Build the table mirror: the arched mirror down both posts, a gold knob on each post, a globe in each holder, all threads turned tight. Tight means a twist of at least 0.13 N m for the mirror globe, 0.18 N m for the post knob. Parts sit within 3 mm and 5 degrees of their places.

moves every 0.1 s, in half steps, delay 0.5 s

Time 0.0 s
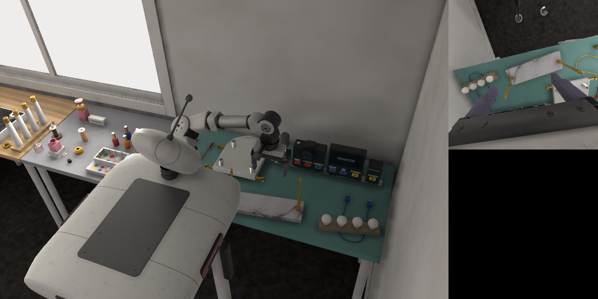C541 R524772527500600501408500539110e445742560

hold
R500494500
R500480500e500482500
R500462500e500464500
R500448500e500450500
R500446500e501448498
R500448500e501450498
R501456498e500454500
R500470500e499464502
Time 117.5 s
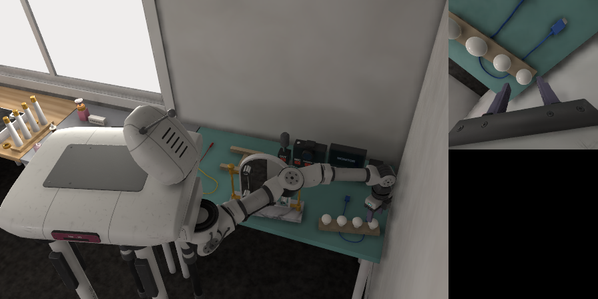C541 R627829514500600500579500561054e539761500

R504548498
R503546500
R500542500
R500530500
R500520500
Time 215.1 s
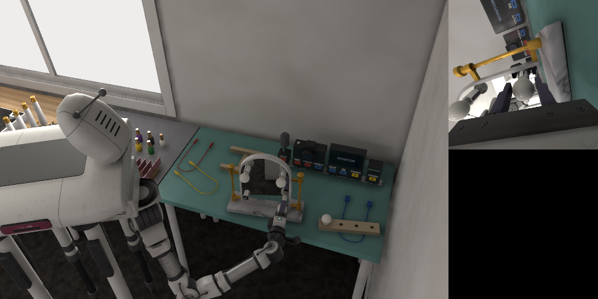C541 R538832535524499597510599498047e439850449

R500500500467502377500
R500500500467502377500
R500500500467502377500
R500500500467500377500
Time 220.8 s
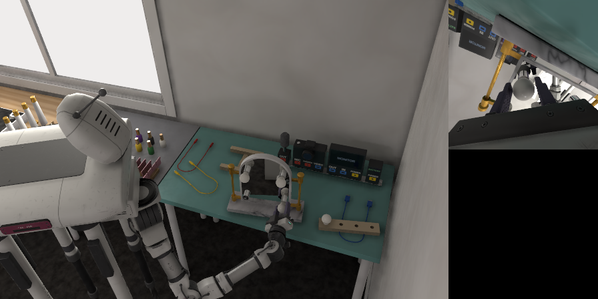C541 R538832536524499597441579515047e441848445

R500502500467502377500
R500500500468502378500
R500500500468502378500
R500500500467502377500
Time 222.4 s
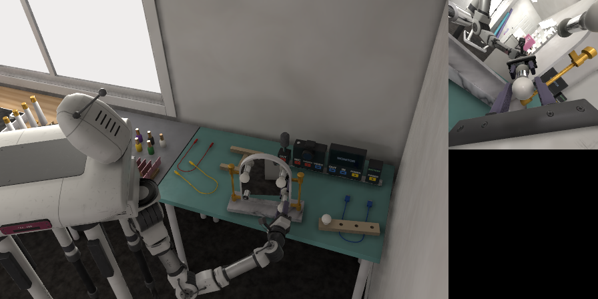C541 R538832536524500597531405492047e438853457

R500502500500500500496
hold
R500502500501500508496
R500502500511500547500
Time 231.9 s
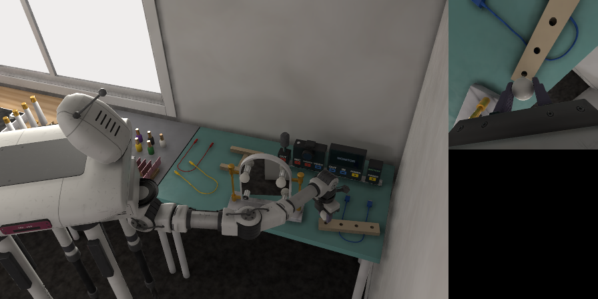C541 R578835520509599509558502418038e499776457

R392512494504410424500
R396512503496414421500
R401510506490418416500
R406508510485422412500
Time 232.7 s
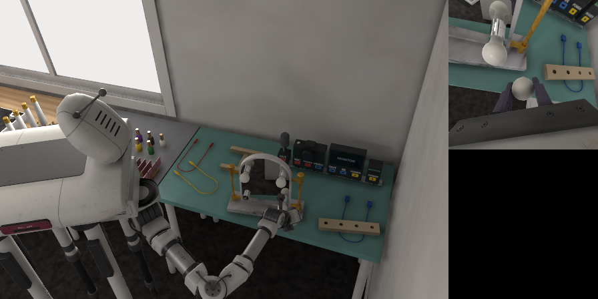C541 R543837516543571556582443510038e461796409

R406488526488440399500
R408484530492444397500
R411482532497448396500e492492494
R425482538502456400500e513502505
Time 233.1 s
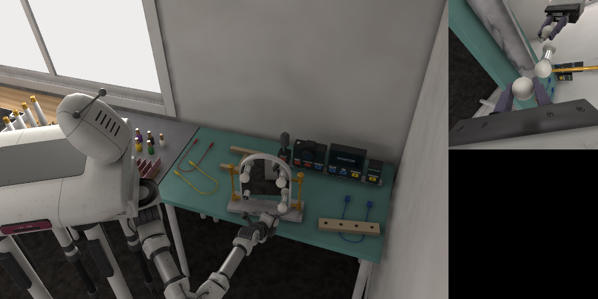C541 R525838519548549573519413546038e446796400

R442484538504464407500e530508513
R460488535504476427500e523522516
R479492524503486454500e516522515
R492494514503494477500e508514509
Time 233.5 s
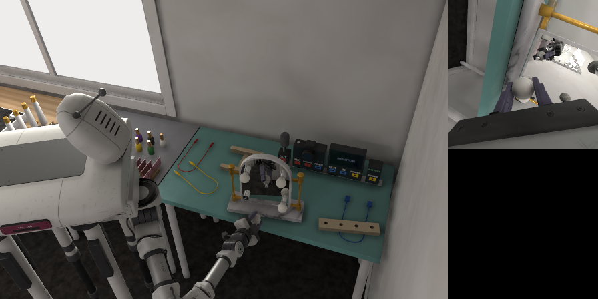C541 R506835524541522589442431544038e438796398

R498498506e502508504
hold
hold
hold
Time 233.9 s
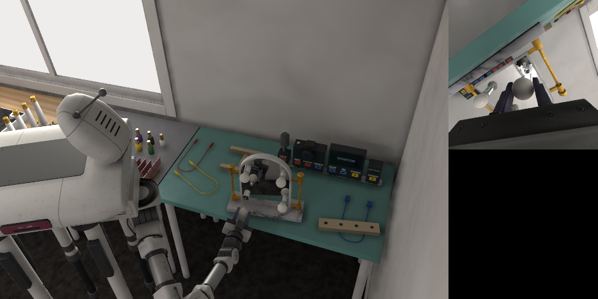C541 R496833531526500597407474525038e442799400

R506500518498500506500
R511500534496502512500
R514500547497502513500
R512500543498502509500
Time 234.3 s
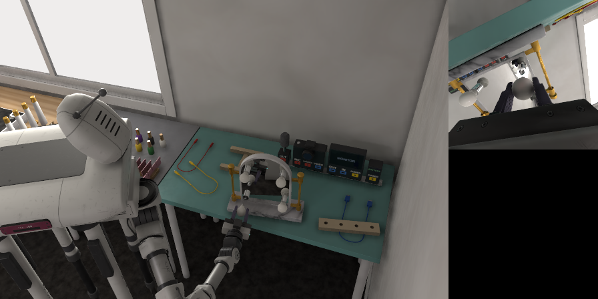C541 R495832533524498597405480523038e443800401

R511500534499500504500
R507500523
R503500515
R504500508502500507500
R502500504513500545500
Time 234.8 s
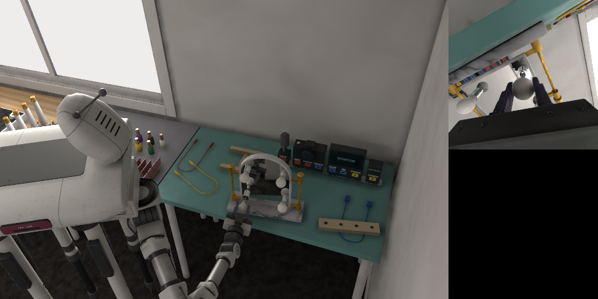C541 R497832538525501597406475524038e446803403

R502500504523502587500
R502500504531502613500
R502500504531500619500
R502500504532500622500
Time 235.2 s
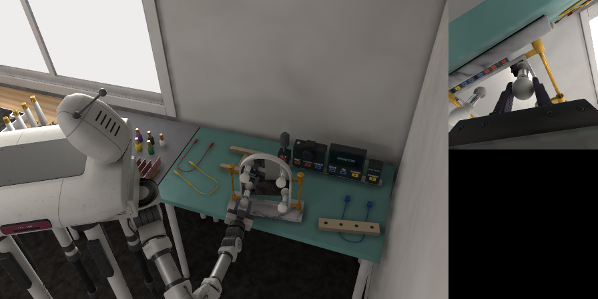C541 R498832544525502597407473524038e449807407

R501498506532500622500
R501498506533502620500
R501498506531502619500
R501498506533500620500
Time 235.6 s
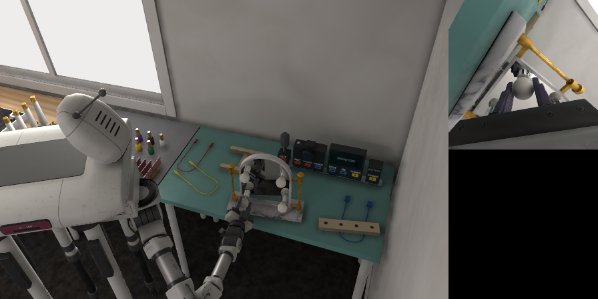C541 R498833544525502597438423517038e454801407

R501498506533500620500e541456519
R501498506533500620500
R501496506533502620500
R501496506533502620500
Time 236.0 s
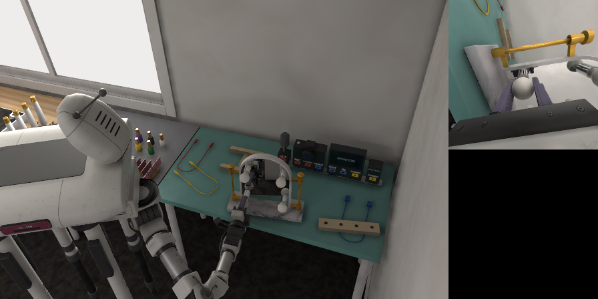C541 R498833544526502597505400501038e460794408

R501496506533502620500
R502496504533502620500
R503496505533502620500
R503498505533502620500
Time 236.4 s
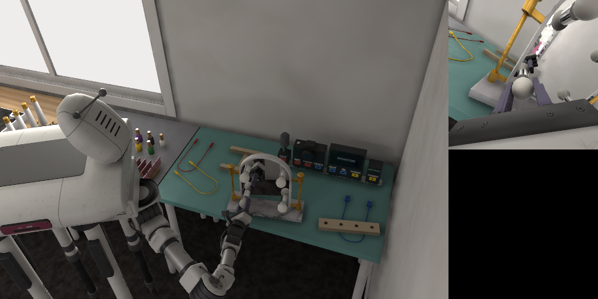C541 R498833544525503597581445480038e470783412

R503498505533504620500
R503498505530504620500
R503498505530502620500
R505500504530502620500
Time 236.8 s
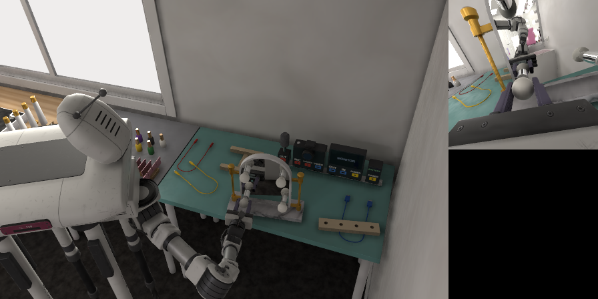C541 R498833544525503597595516475038e473778415

R505500504532502622500e503498502
R505500504532502622500e497508498
R503500502531502616500
R503502500524502593500
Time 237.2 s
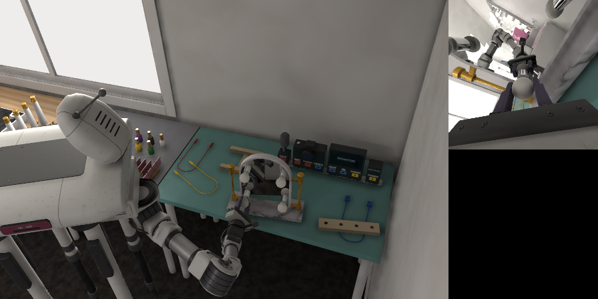C541 R498833544525503597543589486038e477773418

R501502496517502566500
R501502493510502536500
hold
R499502494500500503500
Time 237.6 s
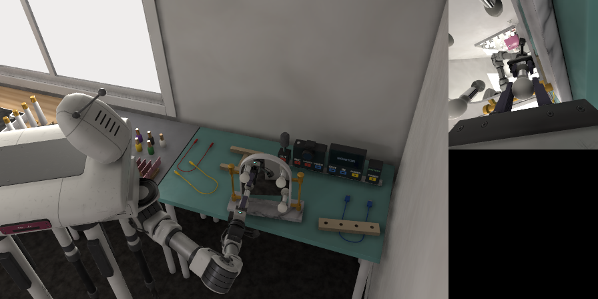C541 R498832544524503597463593507038e477773418

hold
hold
R499502494500500500510
R499502494500500500509
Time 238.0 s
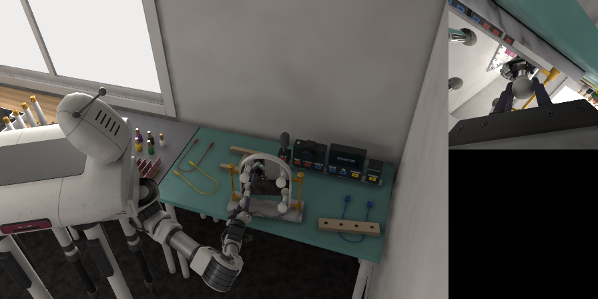C541 R498832544524502597431571516038e478772419

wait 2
R501500496
hold
R502500501493500474500e479526478
R502500501482500430500e466544468
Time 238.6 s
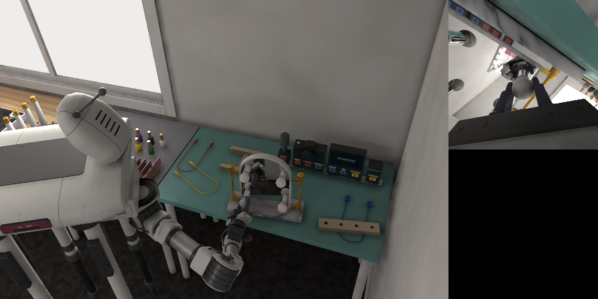C541 R498832544524502597430570516038e478772419

R502498501472500394500
R502498501468500378500
R500500503467500377500e472538481
R502500501467500377500e466544478
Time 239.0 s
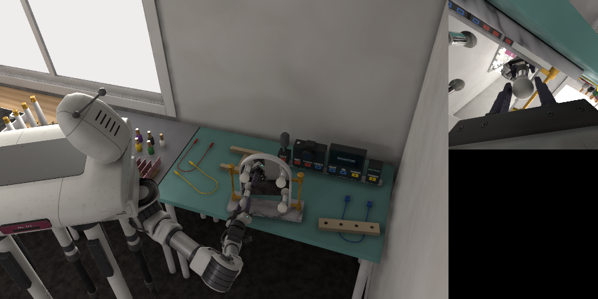C541 R498833543524502597430570516047e478772419

R499498502467498377500e462546478
R500498500468498376500
R500500500470498377500
R502500501468498378500e456556485
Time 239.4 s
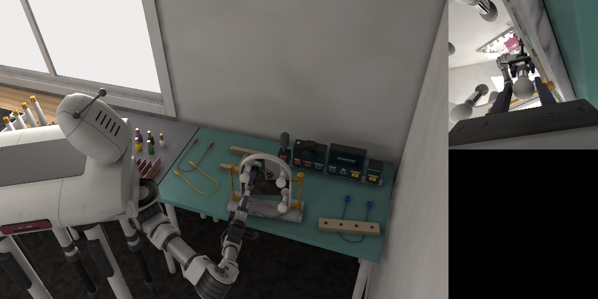C541 R498832544525503597484599501047e472779413

R500500500467500377500
R500498500467500377500
R500500500467498377500
R500500500468498378500
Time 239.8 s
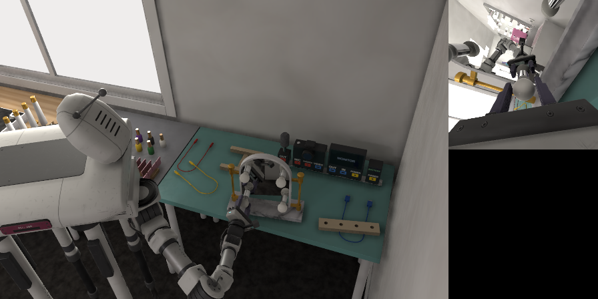C541 R498832544525503597570568480047e463791409

R500500500468498378500
R499500502468498378500e486518499
R500500500467500377500e494506501
R500500500467500377500e498500499
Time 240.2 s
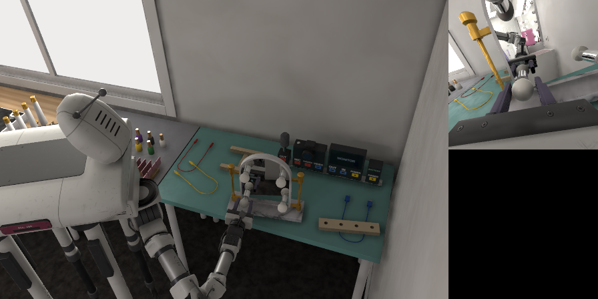C541 R498832544526503597597499474047e455800407

R500500500468498378500e501498498
R500500500467498377500e503498500
R500500500467498377500e503496500
R500500500467500377500e500498500
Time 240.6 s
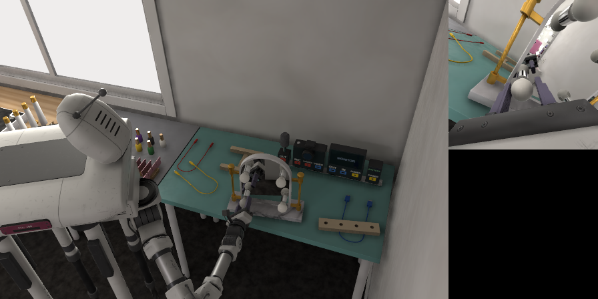C541 R498832544525502597553416488047e451806407

R500500500468500378500e497504500
R500500500468498378500
R500500500473498402496
R500500500486500446500
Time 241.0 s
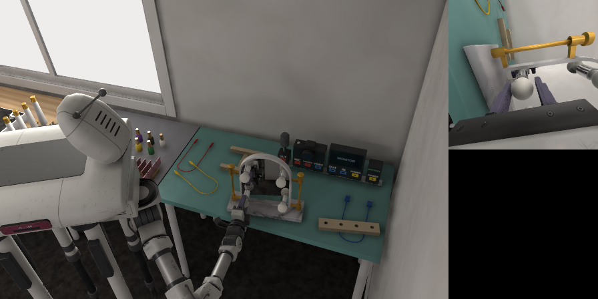C541 R499832544525502597483402507047e451806407

hold
hold
R500500500499500502496
hold
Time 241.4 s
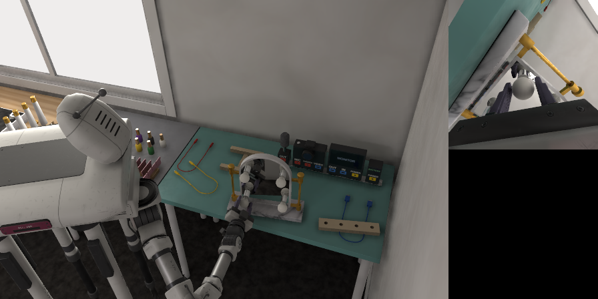C541 R498832544525502597416451523047e450806407

R500500500500500500496
hold
R500500500500500500496
hold
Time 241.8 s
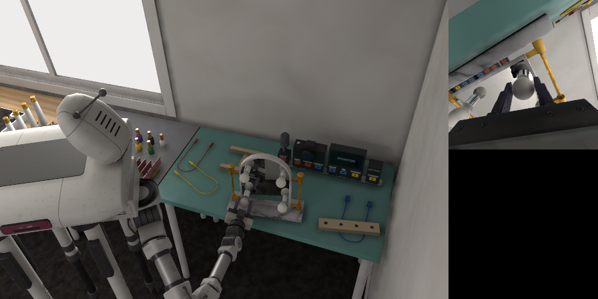C541 R498832544525502597407473525039e449808407

R500500500506500525500
R500500500518500570500
R500500500528500606500
R500500500532500622500
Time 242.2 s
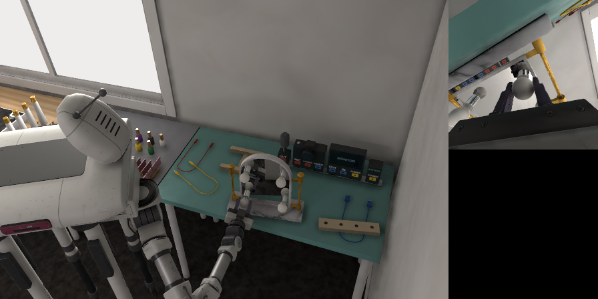C541 R498832544525502597407473525038e449808407

R500500500533502623500
R500498500533502623500
R499498502532502622500
R499498502532500622500
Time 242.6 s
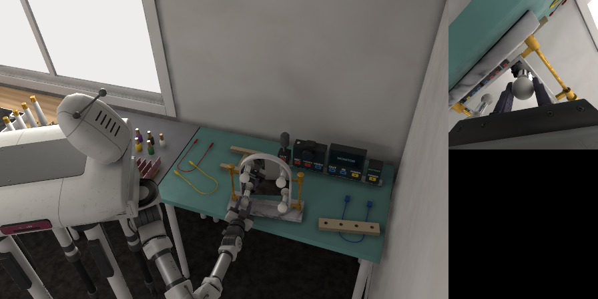C541 R498832544525502597426437521038e451805407

R499498502532500622500
R499498502533500623500e543446516
R499496502533500623500
R499496502533502623500
